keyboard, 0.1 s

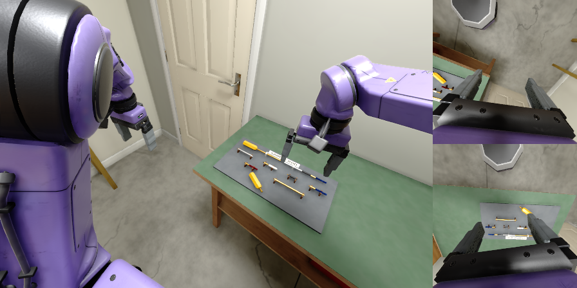R 228 340 293, 0 100 0, -90 0 43, 94. L -244 366 407, 0 100 0, -90 0 43, 94. Base. Head 25 43. Camera 644, 0 68 73, 100 0 0

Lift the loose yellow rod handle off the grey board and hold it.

B 19 0 2.8
